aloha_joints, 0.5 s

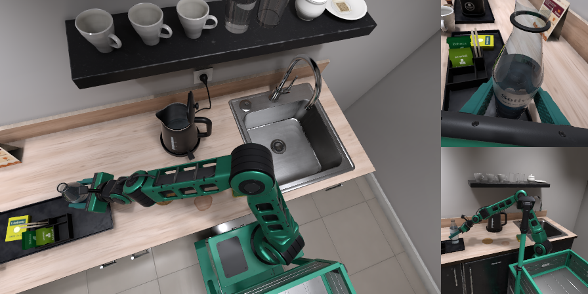R joints -25 30 44 103 10 -1 -19, 655 621 81, 29 74 -60, 93 -37 0, 71. Camera 376 246 970, 32 -20 -92, -31 -95 10
[-0.438, 0.532, 0.774, 1.801, 0.177, -0.012, -0.334, 0.55]

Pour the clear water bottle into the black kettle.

[-0.443, 0.530, 0.772, 1.801, 0.182, -0.011, -0.337, 0.47]
